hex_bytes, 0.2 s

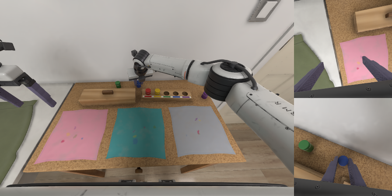R -55 460 514, -14 89 44, 96 0 29, 32. L -459 341 256, 0 100 0, 100 0 0, 128. Base. Head 0 50. Camera 1295, 0 77 64, 100 0 0

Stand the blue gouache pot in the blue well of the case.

800800800800800800C75800800800800800800000800800800800800
